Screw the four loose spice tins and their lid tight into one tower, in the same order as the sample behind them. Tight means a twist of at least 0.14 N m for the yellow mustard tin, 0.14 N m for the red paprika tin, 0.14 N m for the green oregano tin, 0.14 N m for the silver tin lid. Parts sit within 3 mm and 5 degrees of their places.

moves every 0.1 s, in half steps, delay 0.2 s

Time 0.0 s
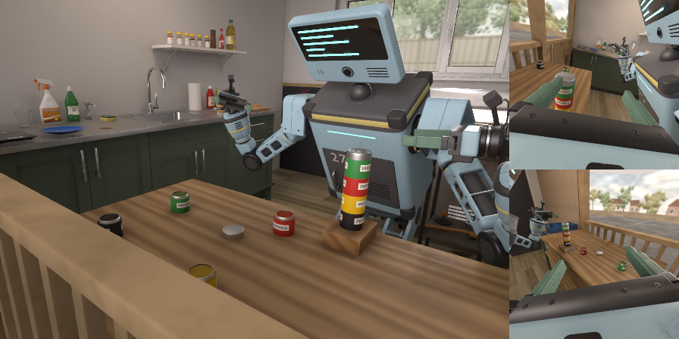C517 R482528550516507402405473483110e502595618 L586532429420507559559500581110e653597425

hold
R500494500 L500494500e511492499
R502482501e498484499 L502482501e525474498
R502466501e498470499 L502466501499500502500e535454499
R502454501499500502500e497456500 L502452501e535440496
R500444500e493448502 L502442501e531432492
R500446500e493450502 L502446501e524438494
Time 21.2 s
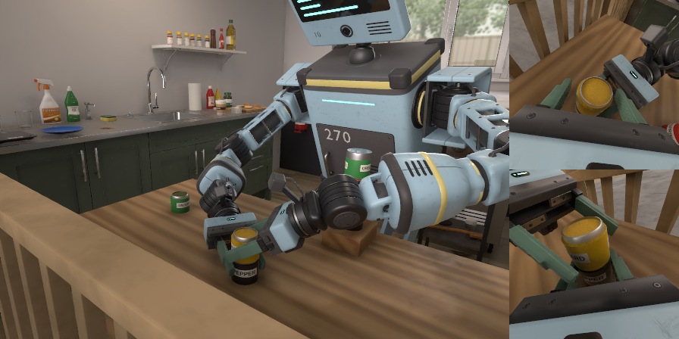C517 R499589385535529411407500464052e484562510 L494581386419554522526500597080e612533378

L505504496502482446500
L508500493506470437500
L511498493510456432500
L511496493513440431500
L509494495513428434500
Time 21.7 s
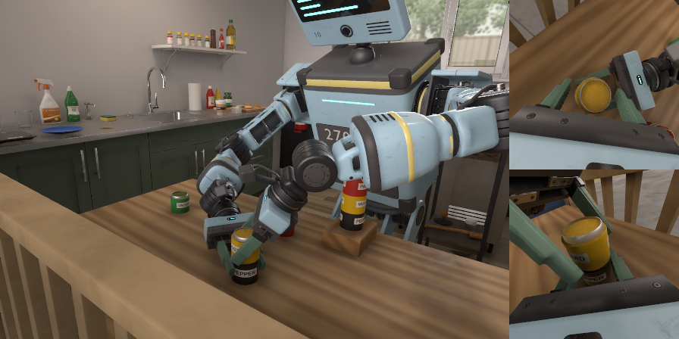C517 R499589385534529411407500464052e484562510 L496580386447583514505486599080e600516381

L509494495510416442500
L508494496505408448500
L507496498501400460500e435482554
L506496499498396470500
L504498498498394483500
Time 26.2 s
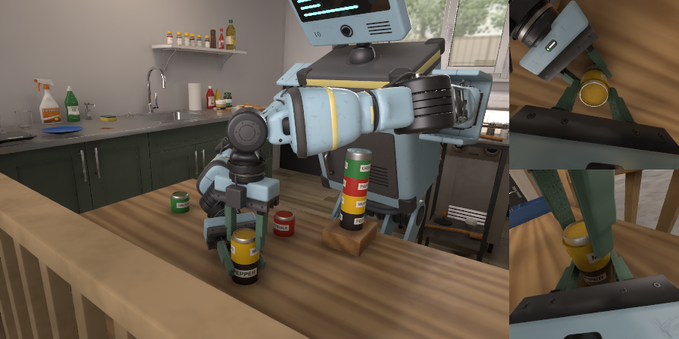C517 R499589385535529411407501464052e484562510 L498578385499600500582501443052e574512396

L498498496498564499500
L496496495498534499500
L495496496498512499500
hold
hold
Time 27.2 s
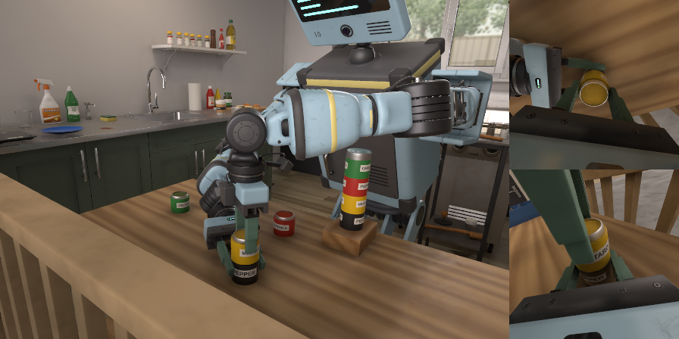C517 R499589385534529411407500464052e484562510 L499578385500600501534501406052e573514396

hold
hold
hold
L498500499500500500511
hold
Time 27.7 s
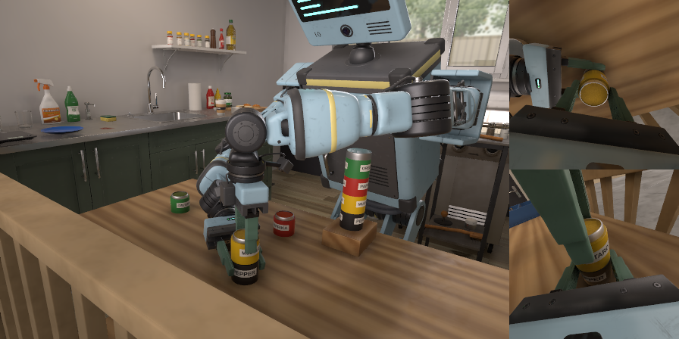C517 R499589385534529411407500464052e484562510 L499578385500600501533501406052e573514396

hold
hold
hold
L500502497498482499500
L500498497498460499500
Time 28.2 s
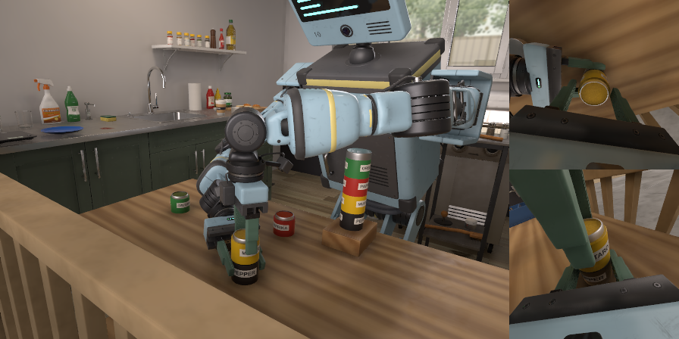C517 R499589385534529411407500464052e484562510 L498578385500600501533501406063e573514396

L497498498498432499500
L498500499498406499500
L500502500500392500500
L500500500500388500500
L500500497498388499500
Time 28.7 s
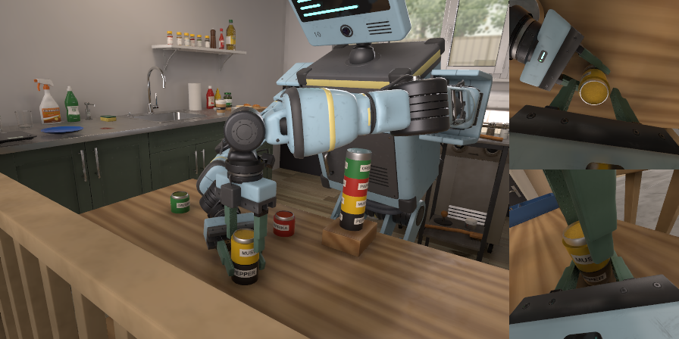C517 R499589385534529411407500464052e484562510 L498578385500600500580500440063e573514397

L498502499498388499500
L500502500500388500500e497490500
L500502500500386500500
L498500499498386499500
L498500499498388499500
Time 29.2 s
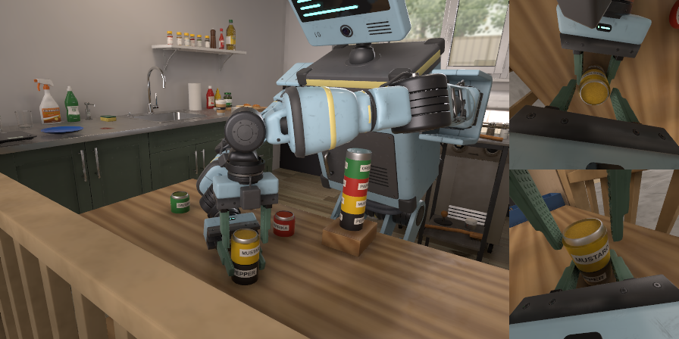C517 R499589385534529411407500464052e484562510 L498578385500600500592500539063e573512397

L500502497500388500500
L501502498500388500500
L500502500498386499500e496488505
L499500502498386499500
L498500499498386499500
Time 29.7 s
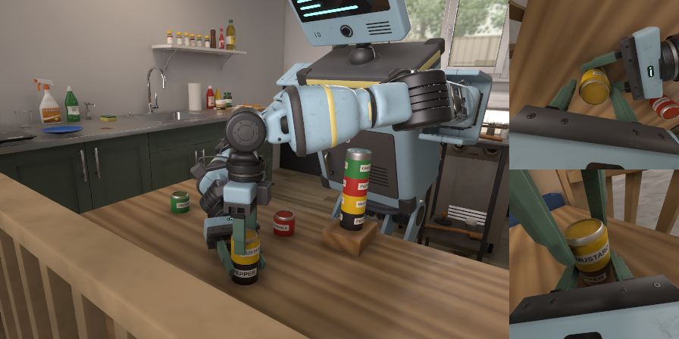C517 R499589385534529411407500464052e484562510 L498578385500600500512500599063e572511397

L500502497500388500500
L500502497500388500500
L501502498500388497500
L500500500500386497500e497486508
L500500500498386499500
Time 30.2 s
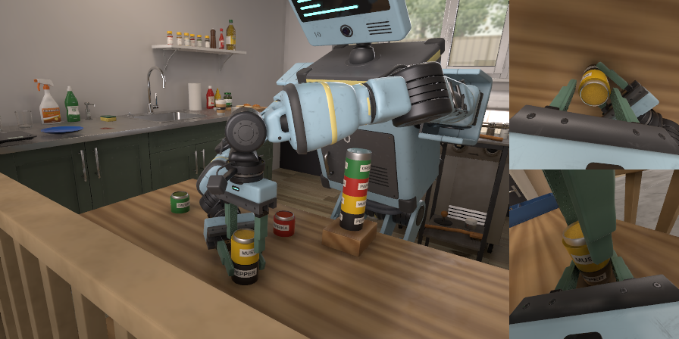C517 R499589385534529411407500464052e484562510 L498578384500600500420500560063e572508398

L500502500498402499500
L500502500498426499478
L498500499500454500500
L498500499500480500500
hold
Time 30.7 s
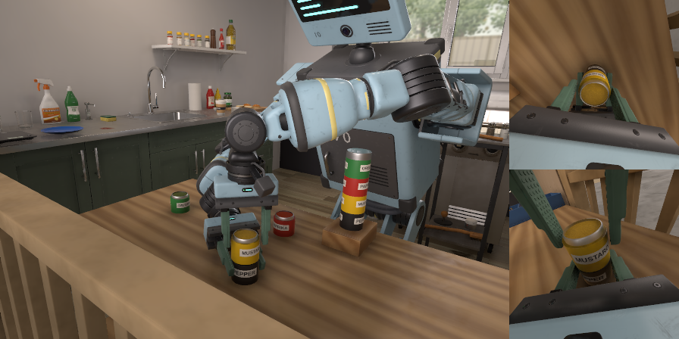C517 R499589385534529411407500464052e484562510 L498577385500600500402500478054e571506399

hold
L501502498500516500500
L501502498500538500500
L498502499502566501500
L498502499503592500500
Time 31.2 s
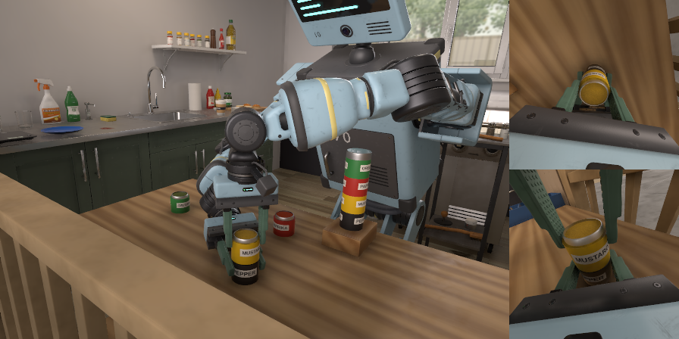C517 R499589385534529411407500464052e484562510 L498577385500600500402500481052e571506399

L498502499502608501500
L498502499502612501500
L498500499504612501500
L498500499504612501500
L498500499503612502500e502502497
